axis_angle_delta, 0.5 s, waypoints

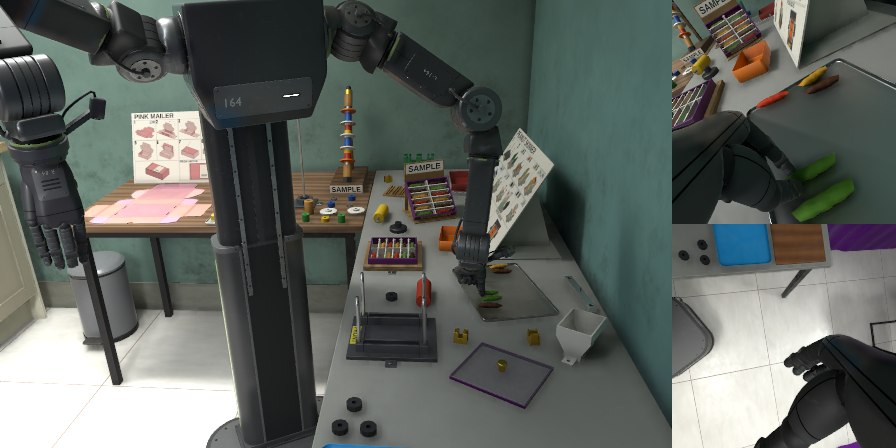R 421 -359 445, -70 -12 -71, 70 13 -71, 81, tips 13 -10 103, 18 89 104, 3 90 105, -11 90 102, -24 88 86. L 181 478 19, 7 25 -97, 96 -27 0, 0, tips 12 -30 104, 14 -48 106, 6 -37 59, -9 -34 53, -18 -33 47. Base. Camera 1219 -265 716, -87 32 -37, 36 93 -6

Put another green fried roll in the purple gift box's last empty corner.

right position: 0.0 0.0 0.0
left position: -1.5 -0.5 5.9; rotation: -0.42 -0.18 0.89 3.3; gripper: 0.0; thumb: 0.0 -0.6 -0.2; index: 0.1 0.6 -0.2; middle: 0.0 0.0 0.0; ring: 0.0 0.0 0.0; little: 0.0 0.0 0.0
